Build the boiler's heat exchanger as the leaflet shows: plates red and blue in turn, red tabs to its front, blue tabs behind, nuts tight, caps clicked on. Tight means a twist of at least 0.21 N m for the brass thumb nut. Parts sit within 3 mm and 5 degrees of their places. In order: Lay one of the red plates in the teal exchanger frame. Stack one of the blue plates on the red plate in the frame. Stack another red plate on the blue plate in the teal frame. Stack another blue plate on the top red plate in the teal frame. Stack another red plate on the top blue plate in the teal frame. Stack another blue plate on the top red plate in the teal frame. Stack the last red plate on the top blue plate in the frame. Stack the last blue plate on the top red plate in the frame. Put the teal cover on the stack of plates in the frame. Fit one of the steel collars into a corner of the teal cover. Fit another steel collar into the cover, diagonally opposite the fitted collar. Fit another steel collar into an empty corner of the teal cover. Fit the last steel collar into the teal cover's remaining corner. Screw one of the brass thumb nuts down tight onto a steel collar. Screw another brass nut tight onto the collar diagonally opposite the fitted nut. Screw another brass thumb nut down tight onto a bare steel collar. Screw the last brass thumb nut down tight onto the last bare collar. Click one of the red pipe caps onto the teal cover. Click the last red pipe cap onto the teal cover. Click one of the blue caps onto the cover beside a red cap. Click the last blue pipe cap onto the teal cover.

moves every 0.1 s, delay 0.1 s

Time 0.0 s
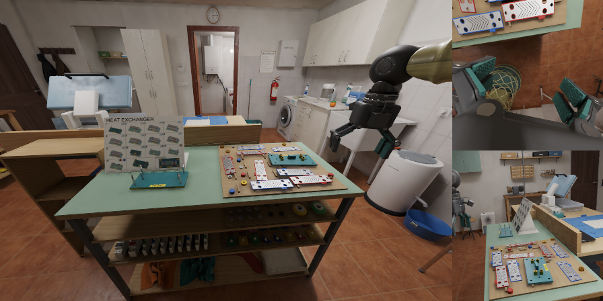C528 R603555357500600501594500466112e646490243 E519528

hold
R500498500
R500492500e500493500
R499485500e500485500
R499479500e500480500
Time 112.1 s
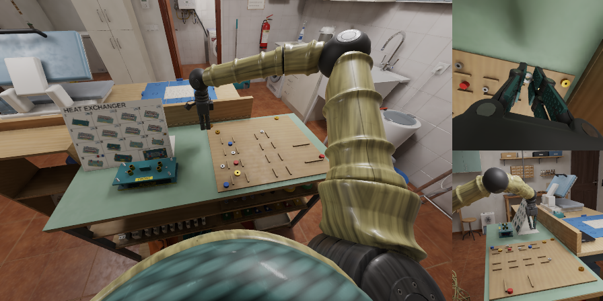C546 R473618413500600501487499599015e584528374 E481546

R468501447e478490501
R468500447499499500500e476489500
R468500446e473489500
R469500446e471490500
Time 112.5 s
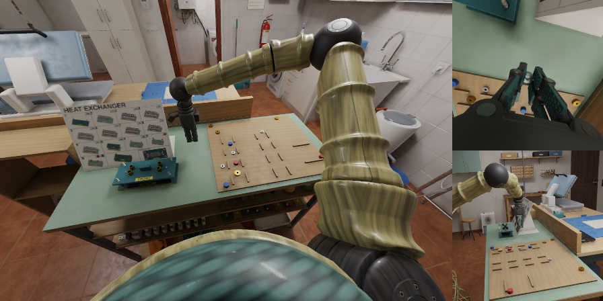C546 R459618389500600501486499599015e574523373 E481546

R469500447e469490499
R469501447e466490498
R469501448500499500500e464490497
R471503452e464492497
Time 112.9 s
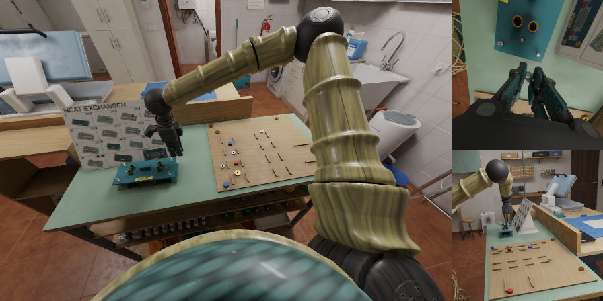C546 R446618366500600500486500599015e560518373 E481546

R475506458e467495497
R483510471
R490513485499500501500
R496509494
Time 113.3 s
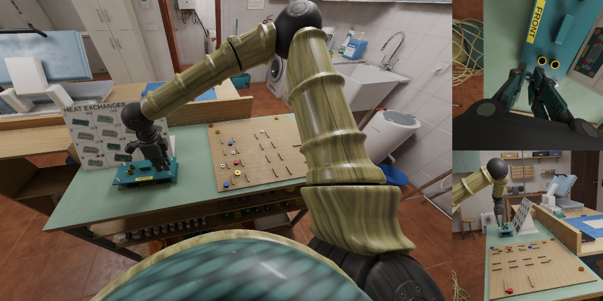C545 R437622350501600501485499599015e546515371 E481546

hold
hold
R507501500
R512504501
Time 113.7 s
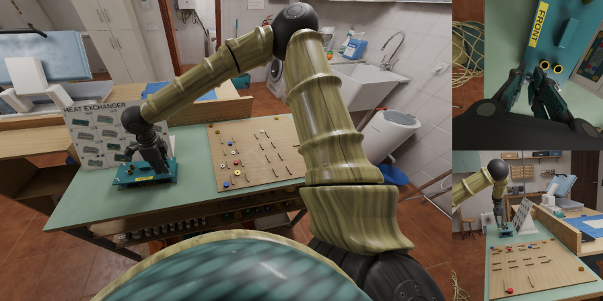C545 R436623349500600500485500599015e544516372 E481546

R511506501
R507507500e504505503
R503509500e501507504
R501511500
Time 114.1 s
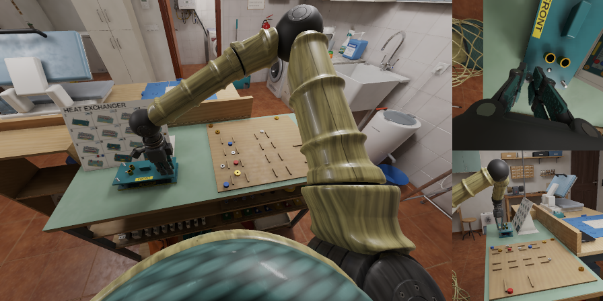C546 R440626349500600500485500599015e547517372 E481546

R500511500
R500509499
R499505499
hold
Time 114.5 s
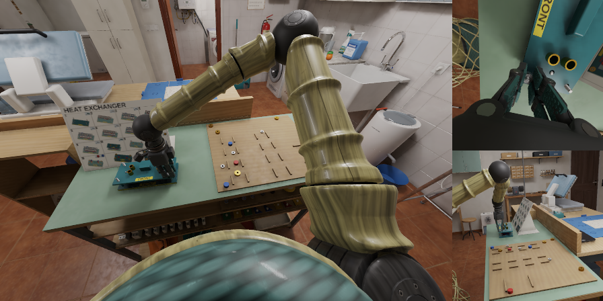C546 R441631349500600500485500599015e546519373 E481546

hold
hold
R500500500500500500512
hold
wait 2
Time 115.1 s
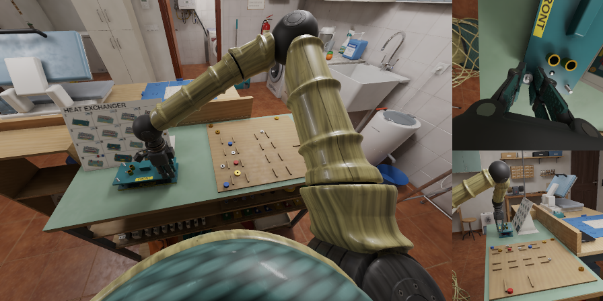C546 R441631349500600500485500599026e546519373 E481546

R500495500
R500486500
R506478504e513491496
R516474511500502500500e527491496
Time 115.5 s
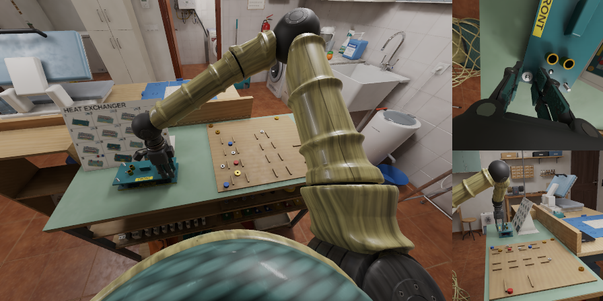C546 R441628349500600500485500599027e547517372 E481546

R530479522500504500500e541495497
R542489531500506500500e550500497
R549498536500507500503e555505497
R550500538500507499503e555508496
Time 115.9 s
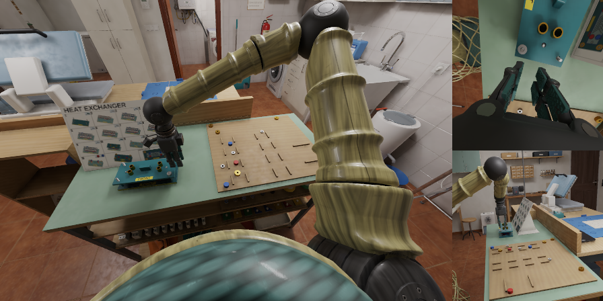C545 R453619358499600500491500600027e564515371 E481546

R550500538500507499500e553508493
R550500538500507500500e552509491
R551500537500507499500e550510489
R551500538500507499500e547511488
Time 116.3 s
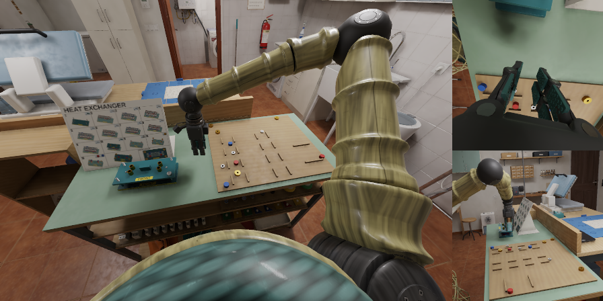C546 R475620375499600500502500600030e588519368 E481546

R550500538500507499500e545510486
R550500538501507499500e542511486
R550500538501507499503e539514486
R550500539500507499500e537513485
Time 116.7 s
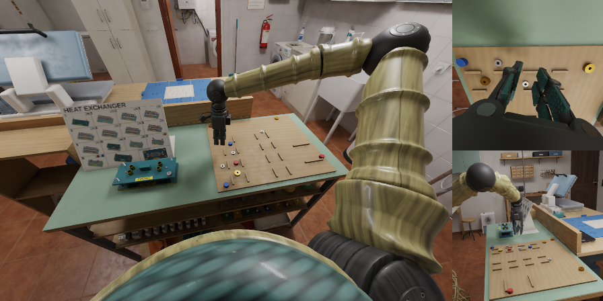C546 R498620392499600500512500599030e609525362 E481546

R550500538500507500500e532512485
R550500538501507499500e531512485
R550499539501507499500e527511486
R550500539500508499500e523512488
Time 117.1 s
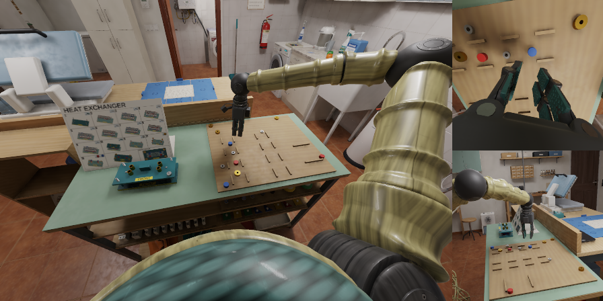C546 R520620409499600500523501597033e624531356 E481546

R550500538500508499500e520512489
R550500538501507499500e517512491
R548503536501506499503
R543509533501506499500
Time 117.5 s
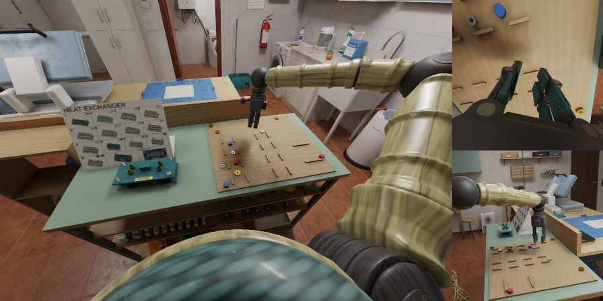C546 R542620426499600499534501594033e634536351 E481546

R531514525501505499500
R517517514
R506514506
hold
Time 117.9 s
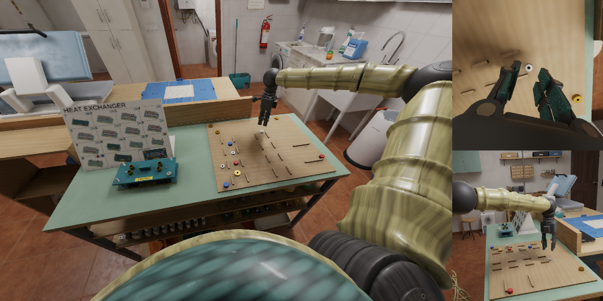C546 R557626436500600500540500592036e636540350 E481546

R499500500
R499499499500501500500
hold
R499500500500500500500
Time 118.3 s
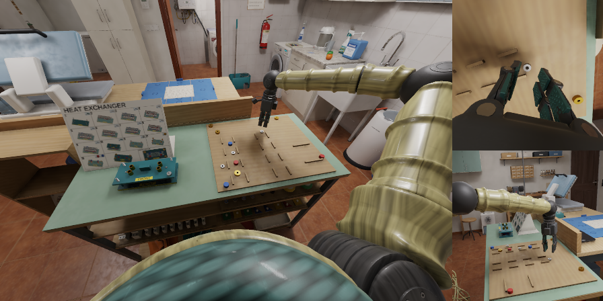C546 R557627437500600500540500592036e636540350 E481546

hold
R500501499500500500495
R500508499e501506501
R500516499500500500492e500509503
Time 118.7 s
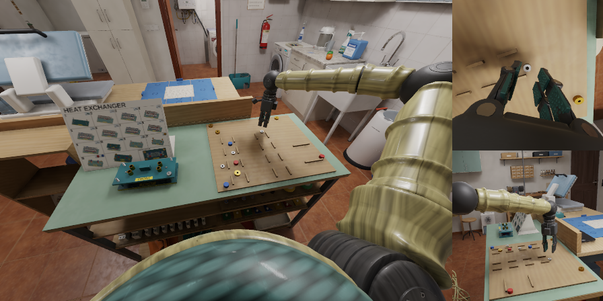C546 R557628437500600500540500591031e636540350 E481546

R500525500e499509504
R499529500e498509505
R499525499
R499515499
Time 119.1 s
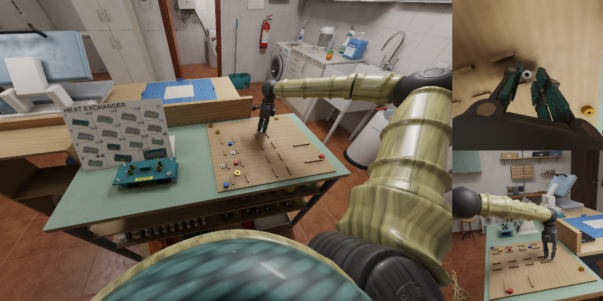C546 R557639437500600499540500592027e635544352 E481546

R500506499
hold
hold
R499500500500500500482
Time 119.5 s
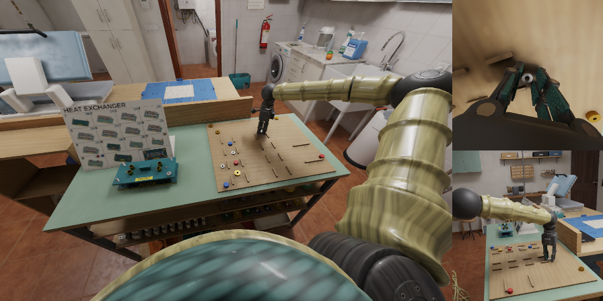C546 R557642437500600500540500592027e635545353 E481546

hold
hold
hold
hold
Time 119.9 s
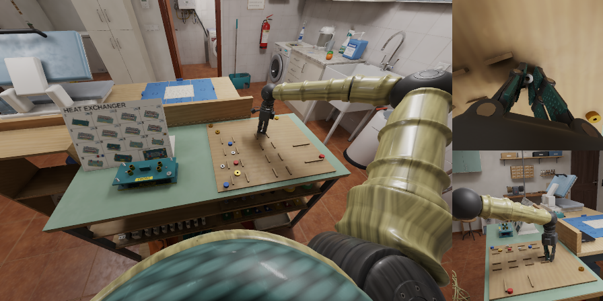C546 R557642437500600500540500592015e635545353 E481546

hold
R500490500
R499479499
R496466497
R490458495e501488495
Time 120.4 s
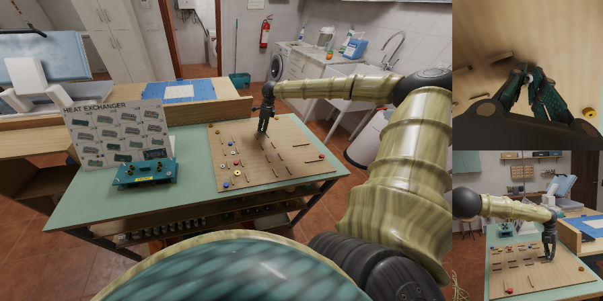C546 R557638437500600500540500592015e635544352 E481546

R474458489e494485500
R459466483e485482506
R448479479500499499500e478482511
R444489477e473484514
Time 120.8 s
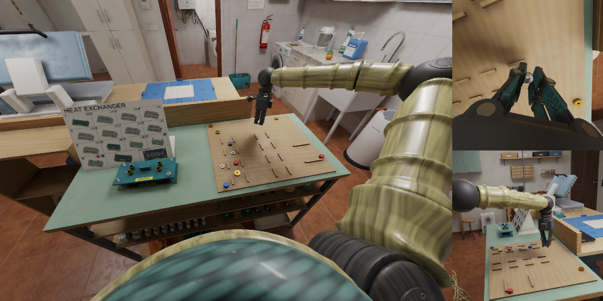C546 R547621432500600500540500591015e633537352 E481546

R443496477e470485516
R443499477e469487516
R442500476e466489517
R442500476e464488516
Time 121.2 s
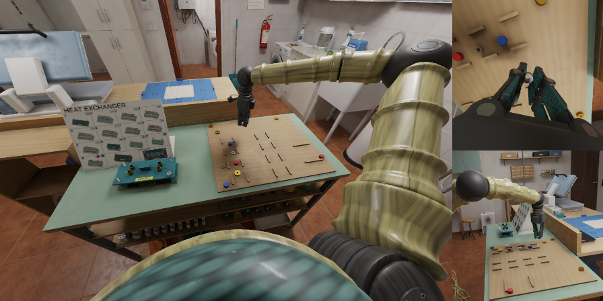C546 R522618422501600500540500592015e620530358 E481546

R443500476500499501500e461488516
R443500476e460489515
R443500477e457490514
R443499477e455491513
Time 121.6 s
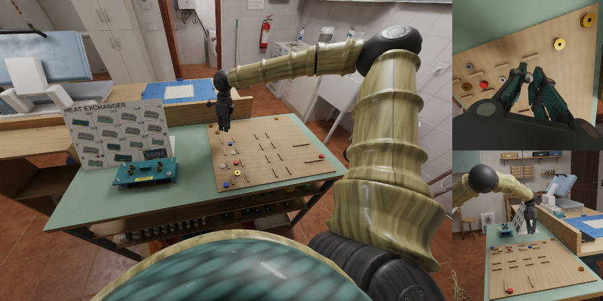C546 R497619412500600500539500592015e602525366 E481546

R443499477e454492512
R443500477500499500500e452493511
R443500477e451494509
R443500476e450495507
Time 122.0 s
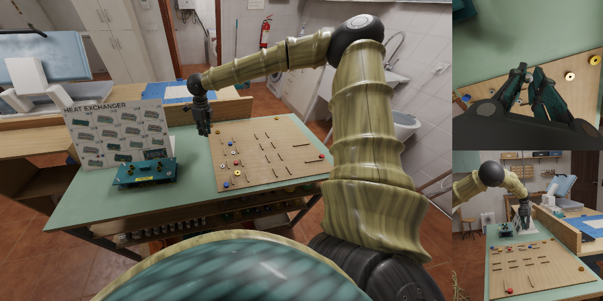C546 R472618402501600500538500592015e581521371 E481546

R443500476e450496505
R443500477e449498504
R443500477e449499502
R443499477e448500499
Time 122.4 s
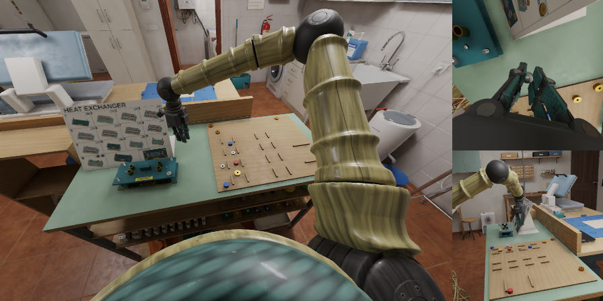C546 R447619391501600500538500592015e558519373 E481546

R443500476500499501500e448501497
R443499476e448502495
R443500477e448504493
R443500477e448506491
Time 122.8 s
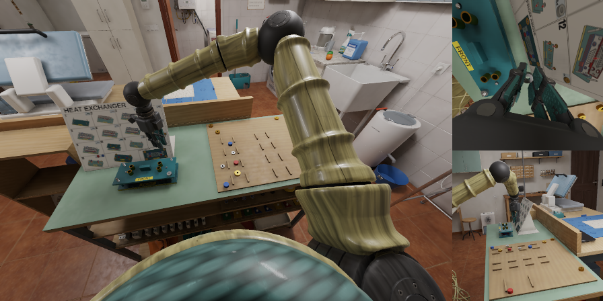C546 R421618381501600500537500593015e534519372 E481546

R443500477e448507489
R445500477e449508487
R448503479e452510486
R455507482e458511487
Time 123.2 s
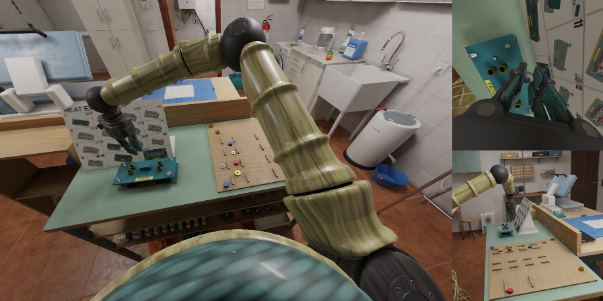C546 R396618370501600499537500593015e511522367 E481546

R470511488e471511492
R484512494
R495508498
hold
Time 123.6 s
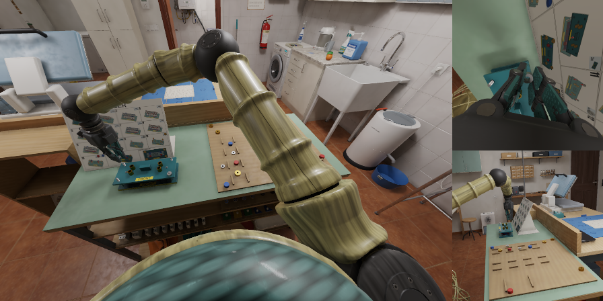C545 R382623364500600500537500593015e497527363 E481546

R500499501500499500500
hold
hold
hold
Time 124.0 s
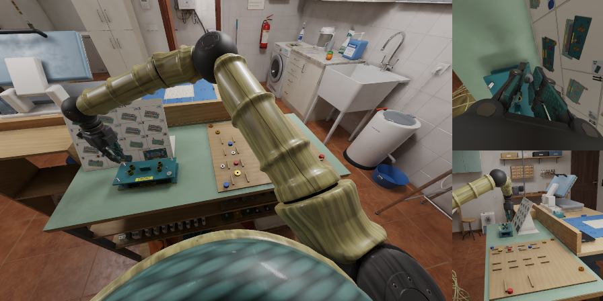C546 R382623364500600500536500593015e496528363 E481546

hold
R501500500
R501500501
hold
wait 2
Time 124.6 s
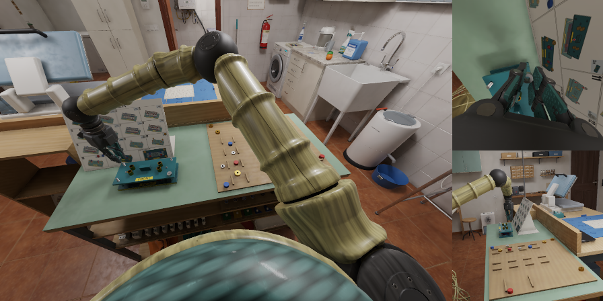C546 R382624365500600500536500593015e497527363 E481546

R506502496
R510504493
R510506494
R506509496
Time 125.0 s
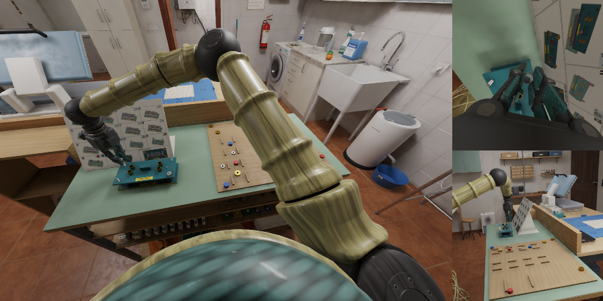C546 R385625363500600500537500593015e498526364 E481546

R502510497
R500510499e499507502
R500511500e499507502
R500509500e499506502
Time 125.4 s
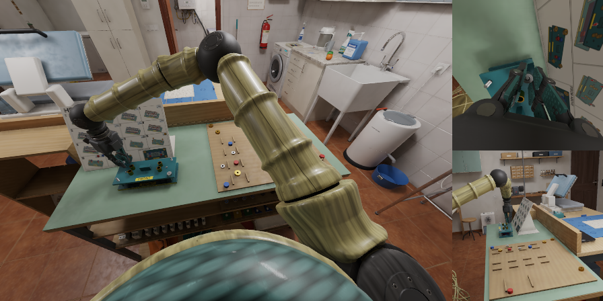C545 R386629362500600500536500593015e499527364 E481546

R500504500
R500501500
hold
hold
R500500500500500500512
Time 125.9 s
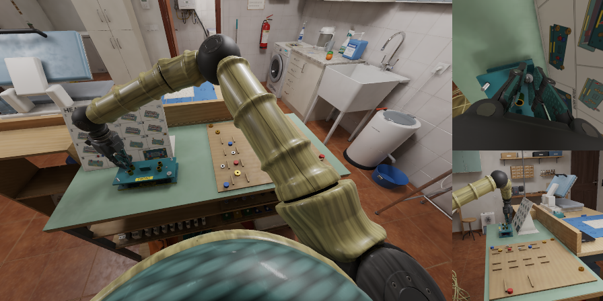C546 R386631362500600500536500593015e498529365 E481546

hold
hold
hold
R500495500
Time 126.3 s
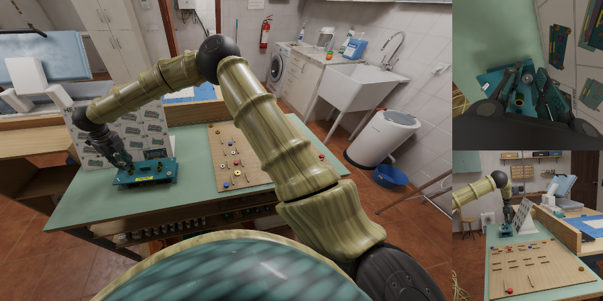C546 R386631362500600500536500593027e498529365 E481546

R500486500
R506478501501498500500
R516472502500495500500e520485503
R532477505500489500500e535488510
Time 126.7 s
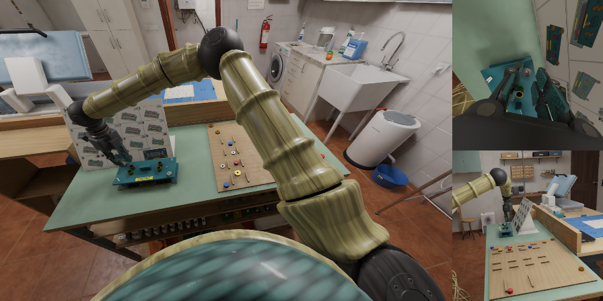C545 R388624363500600501534500594027e500526364 E481546

R549489510500483500500e548491515
R559498512499479500503e556495517
R562500513499478500500e560499517
R562500513500478499500e561501514
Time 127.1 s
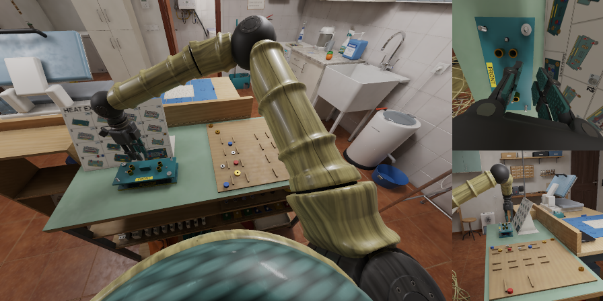C546 R409620367499600500508500600030e520521370 E481546

R562500512500478499500e561501510
R562500512499478499500e562504508
R562500512499478499500e562506505
R562501512499478499500e562507502
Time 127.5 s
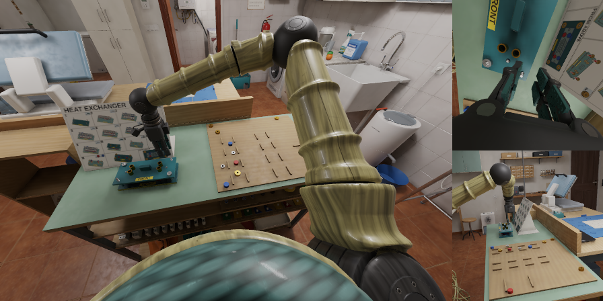C546 R436619372499600500475500597030e547522375 E481546

R562501512500478499500e563508499
R562500512500478499503e563510496
R562501512500478499500e563512492
R562501513499478499500e562513489
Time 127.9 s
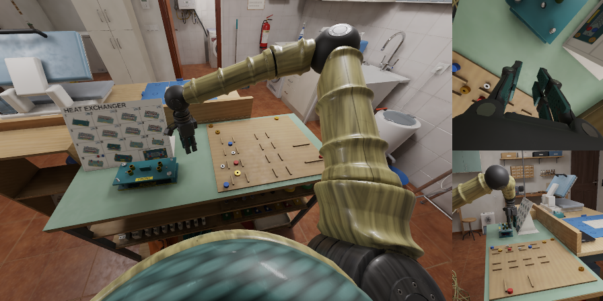C546 R463619378499600501445499583033e576525374 E481546

R562500513499478499500e562513485
R562500512500478499500e561514482
R562501512500478499500e560516479
R557504511500480499500e553518479
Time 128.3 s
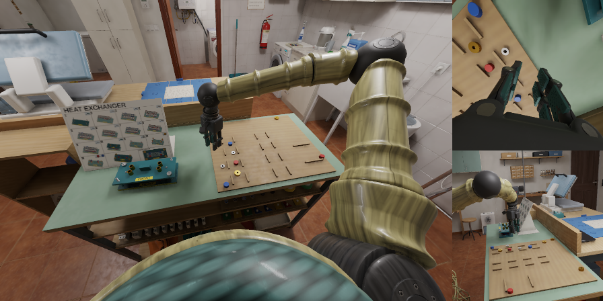C546 R491619383499600500421499561033e604532368 E481546

R548510510500483499503e543518481
R534515507500488499500e529515487
R518518503500493499500e514512495
R507515501
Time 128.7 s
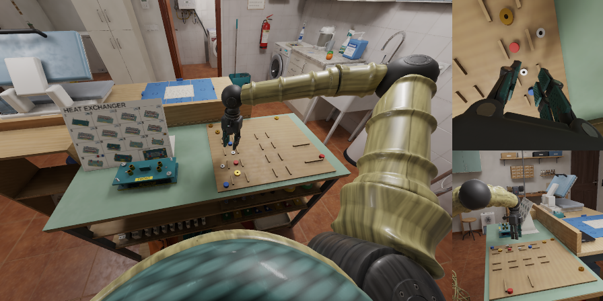C546 R509624387499600500409499542036e623539360 E481546

R502507501500499499500
hold
hold
hold
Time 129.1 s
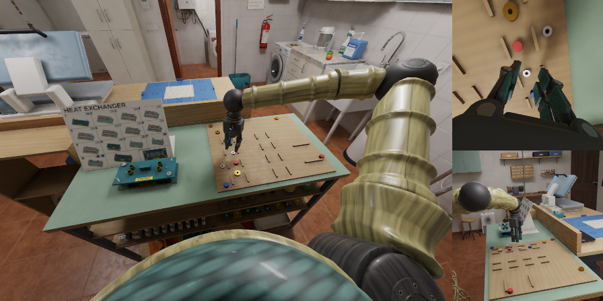C546 R510627387500600500408500540036e624541360 E481546

hold
R499500499
R498500499
hold
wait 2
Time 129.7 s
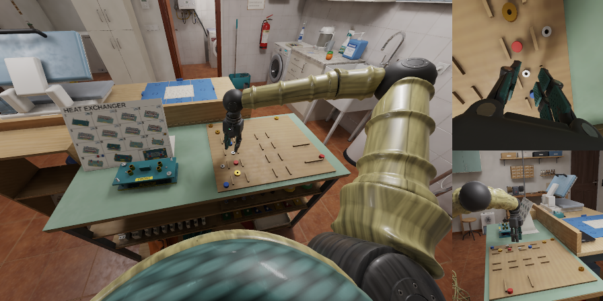C546 R510627387500600500408500540036e624541360 E481546

R499508499500500500494
R499517499500500500489
R499526499
R499530499e495513507
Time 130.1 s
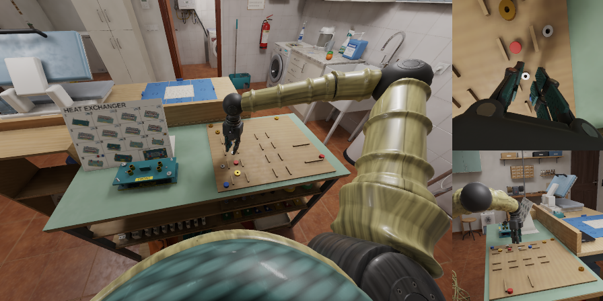C546 R510632387500600500408500540025e623542361 E481546

R498524500
R499515500
R500507499
R500502499
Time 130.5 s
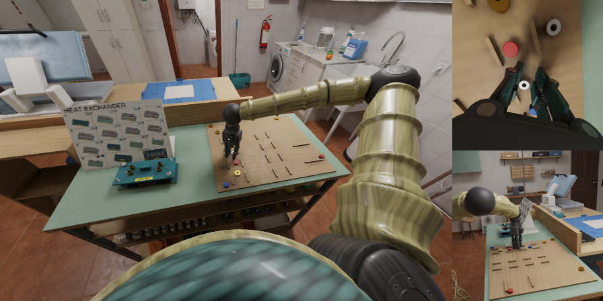C546 R509642387500600500408500540025e621546363 E481546

hold
R500500500500500500486
hold
hold
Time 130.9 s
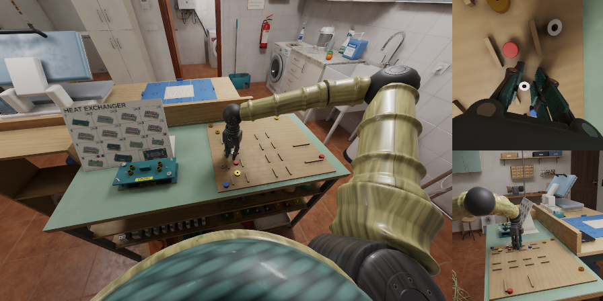C546 R509642387500600500408500540019e621546363 E481546

hold
hold
R499499500500500500491
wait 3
R500491499
R499480499
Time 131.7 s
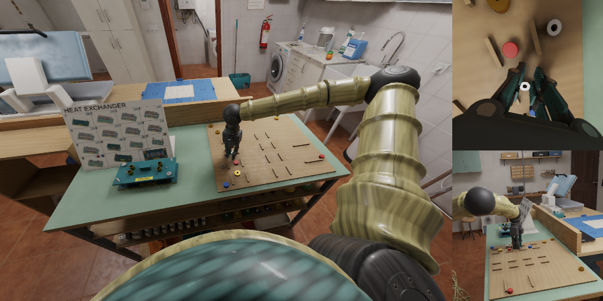C546 R509642387500600500408500540019e621546363 E481546

R496467498e502488495
R490457495e496485497
R475459489e483479504
R459467482e466476512
